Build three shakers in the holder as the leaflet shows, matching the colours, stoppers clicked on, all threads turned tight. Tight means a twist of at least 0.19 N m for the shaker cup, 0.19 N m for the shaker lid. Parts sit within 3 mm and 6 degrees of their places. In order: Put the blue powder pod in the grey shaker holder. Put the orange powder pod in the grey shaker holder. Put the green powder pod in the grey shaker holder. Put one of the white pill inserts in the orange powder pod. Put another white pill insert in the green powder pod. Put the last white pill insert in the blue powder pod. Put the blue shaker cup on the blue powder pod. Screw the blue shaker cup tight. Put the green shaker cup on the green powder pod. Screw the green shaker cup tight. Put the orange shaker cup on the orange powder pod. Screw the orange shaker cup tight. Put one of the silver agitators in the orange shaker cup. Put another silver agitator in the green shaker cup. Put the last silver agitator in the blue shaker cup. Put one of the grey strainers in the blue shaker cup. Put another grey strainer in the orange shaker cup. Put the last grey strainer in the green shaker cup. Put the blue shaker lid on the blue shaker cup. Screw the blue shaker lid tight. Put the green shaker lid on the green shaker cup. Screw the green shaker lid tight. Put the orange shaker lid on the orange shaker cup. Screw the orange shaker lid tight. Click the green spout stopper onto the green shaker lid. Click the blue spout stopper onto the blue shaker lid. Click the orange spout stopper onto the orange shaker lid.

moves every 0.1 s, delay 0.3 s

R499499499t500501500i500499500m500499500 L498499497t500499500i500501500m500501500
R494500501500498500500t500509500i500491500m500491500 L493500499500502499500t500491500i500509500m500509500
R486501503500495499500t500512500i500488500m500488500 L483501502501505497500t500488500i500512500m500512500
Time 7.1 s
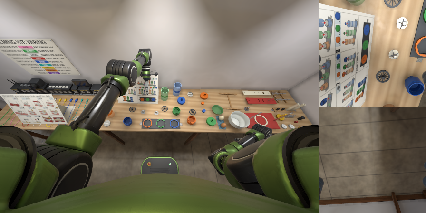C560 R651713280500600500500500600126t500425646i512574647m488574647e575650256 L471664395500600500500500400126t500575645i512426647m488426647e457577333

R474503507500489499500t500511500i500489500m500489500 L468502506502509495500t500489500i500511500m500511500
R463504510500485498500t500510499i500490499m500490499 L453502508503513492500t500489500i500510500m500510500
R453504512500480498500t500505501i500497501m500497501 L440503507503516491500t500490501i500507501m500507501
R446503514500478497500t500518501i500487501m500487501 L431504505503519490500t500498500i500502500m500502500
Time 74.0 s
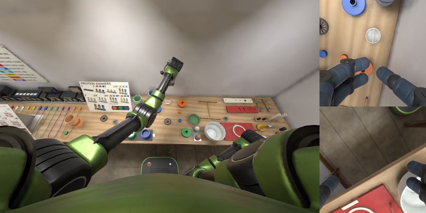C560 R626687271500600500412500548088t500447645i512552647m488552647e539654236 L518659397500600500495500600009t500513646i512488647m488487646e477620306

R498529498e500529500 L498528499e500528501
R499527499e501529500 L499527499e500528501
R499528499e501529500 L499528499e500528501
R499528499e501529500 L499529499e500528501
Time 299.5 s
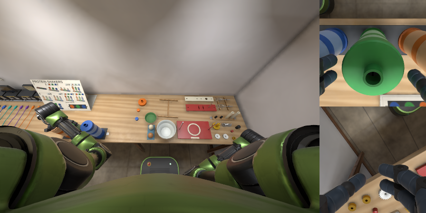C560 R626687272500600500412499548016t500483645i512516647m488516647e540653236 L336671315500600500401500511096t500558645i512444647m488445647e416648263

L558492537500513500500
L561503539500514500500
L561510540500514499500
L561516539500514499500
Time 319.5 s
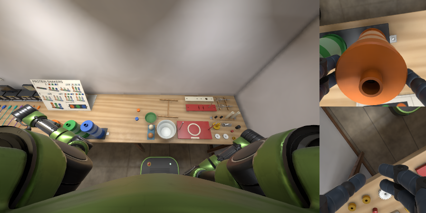C560 R626687272500600500412500548016t500483645i512516647m488516647e540653236 L303680315500600500404500529076t500546645i512452647m488453647e395637269

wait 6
Lt500491500i500508500m500507500
L501497498500499500500t500501500i500500501m500500501
L501497498500498500500t500502500i500498500m500498500
L501498498500494500500t500502500i500497500m500497500
L502499499500478500500t500503500i500497500m500497500
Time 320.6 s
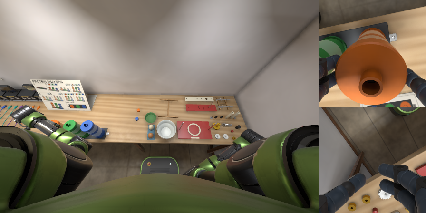C560 R626687272500600500412500548016t500483645i512516647m488516647e540653236 L304680315500600500405500530077t500546645i512452647m488453647e395637268

L502499499500460500500t500508500i500494500m500494500
L502499499499445500500t500509500i500496500m500496500
L501499499499438501500t500506500i500498499
L500498499499435501500t500501500
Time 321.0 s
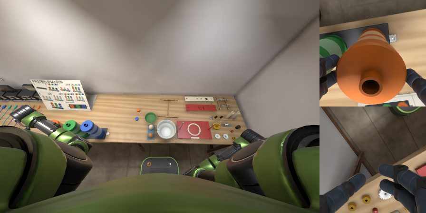C560 R626687272500600500412499548016t500483645i512516647m488516647e540653236 L304679315501600500402501518083t500550645i512449647m488449647e395637270

L500498499499434501500
L500497498499434501500
L500498498499434501500
L501498498499434501500
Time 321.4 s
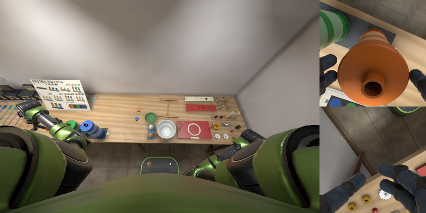C560 R626687272500600500412499548016t500483645i512516647m488516647e540653236 L304680315501600500411501455093t500556645i512446646m488446647e390631276

L501498498499435501500
L501497498499442500500
L501497498499451500500t500495500i500505500m500503499
L502497498499468500500t500487500i500513500m500511499
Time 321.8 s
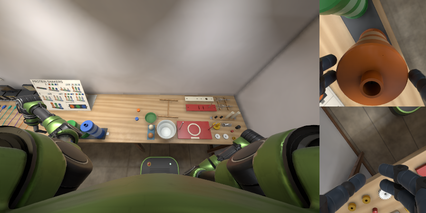C560 R626687272500600500412499548016t500483645i512516647m488516647e540653236 L304680315500600501470501405092t500556645i512446646m488446647e381620283

L502498498500484500500m500511500
L502498498t500497500i500503500m500502500
L501498498500503500500t500492500i500506500m500504500
L501498499500520500500t500485499i500511500m500510500
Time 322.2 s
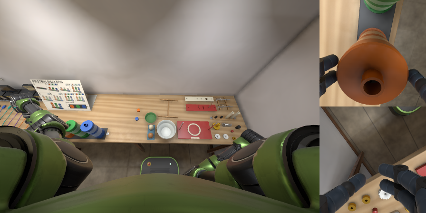C560 R626687272500600500412499548016t500483645i512516647m488516647e540653236 L304680314500600500510500401079t500549645i512453646m488452646e374609286

L501499499500539500500t500483499i500514500m500512500
L501499499500554500500t500482498i500517499m500515499
L501499498500561500500t500482498
L501499499500563500500
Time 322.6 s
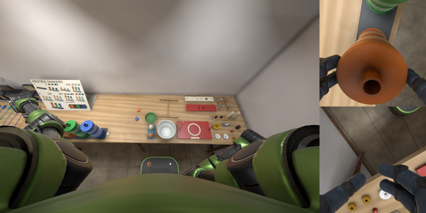C560 R626687272500600500412500548016t500483645i512516647m488516647e540653236 L304680314500600500503500400077t500547645i512453646m488453646e377613285

L501499499500563501500
L501499499500564501500
L501499499500564501500
L501499498500564501500
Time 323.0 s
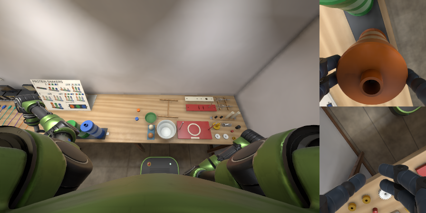C560 R626687272500600500412500548016t500483645i512516647m488516647e540653236 L304680315501600500436501423076t500546645i512453646m488454646e386626280

L501498499500562501500
L501498498500556501500
L501498499501547501500
L500498498501535501500
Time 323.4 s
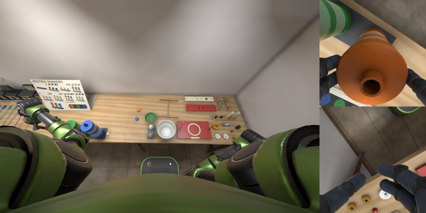C560 R626687272500600500412500548016t500483645i512516647m488516647e540653236 L304680315501600500404501473076t500546645i512453646m488454646e393635273

L500498498501524501500t500486499i500513499m500511499
Lt500495500i500504500m500504500
L501498499500506500500t500501500i500499500m500499500
L501498499500501500500t500502500i500498500m500498500
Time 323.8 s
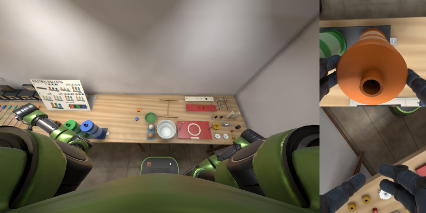C560 R626687272500600500412500548016t500483645i512516647m488516647e540653236 L304680315500600500403500524076t500546645i512453646m488454646e395637269

L501498499500497500500t500503500i500497500m500497500
L501499499500483500500t500504500i500496500m500496500
L501499498500469500500t500508500i500494500m500494500
L501499498500457500500t500506500i500496500
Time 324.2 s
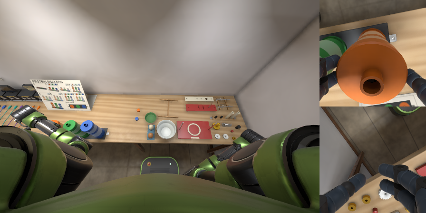C560 R626687272500600500412500548016t500483645i512516647m488516647e540653236 L303680315500600500404500528081t500549645i512451646m488451646e395637269

L501499499500452500500t500503500i500498500m500497500
L501498499500455501500
L500498499500462501500t500495500i500504500m500505500
L501498499500476501500t500487500i500512500m500512500
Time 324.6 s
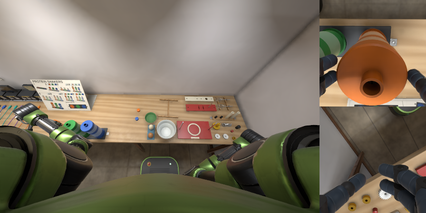C560 R626687272500600500412499548016t500483645i512516647m488516647e540653236 L304680315501600500400501491092t500555645i512446647m488446646e394636272

Li500512500m500512500
Lt500496500i500503500m500503500
L501499498499502500500t500493500i500504500m500505500
L501499499500514500500t500486499i500509500m500510500
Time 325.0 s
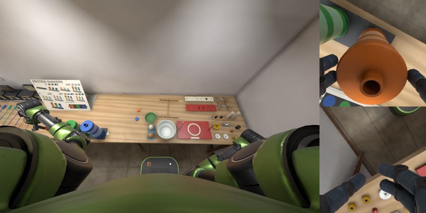C560 R626687272500600500412500548016t500483645i512516647m488516647e540653236 L304680315500600500409500459078t500548645i512453647m488453646e392633275

L501499499500526500500t500483499i500512500m500513500
L501499499500531500500t500482498i500515499m500516499
L501499499500530500500t500482498i500516499m500517499
L501499499500523500500
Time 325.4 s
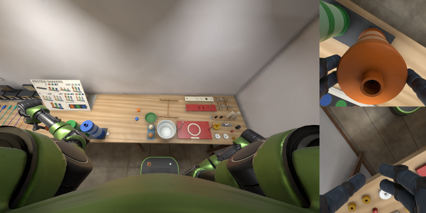C560 R626687272500600500412500548016t500483645i512516647m488516647e540653236 L304680315500600500405500468077t500546645i512453647m488452646e393634274

L501499499500516500500i500515499
L501499499501510501500
hold
hold
